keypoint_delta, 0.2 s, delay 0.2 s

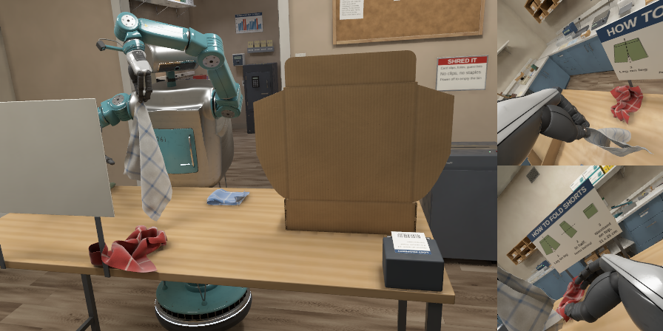R -510 341 1358, 84 17 -51, -52 0 -85, 39, tips 15 20 125, 21 74 126, 4 74 126. L -331 119 1265, -9 99 11, -62 -15 77, 0, tips 14 -40 125, 20 -51 126, 5 -49 125. Base. Camera 536, -2 27 96, 100 7 0

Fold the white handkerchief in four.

R503500486506500514506500504t500500500i500499500m500499500 L500500500t502486495i499509497m500504498
